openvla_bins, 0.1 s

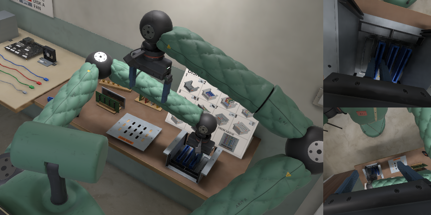R -42 -52 955, -13 78 61, -82 -43 37, 110. L 155 229 1389, -13 78 61, -85 -41 34, 14. Base. Camera 1034, 13 -78 -61

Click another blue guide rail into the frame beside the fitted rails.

128 128 128 128 128 128 255 128 129 129 128 128 128 0 128 128 128
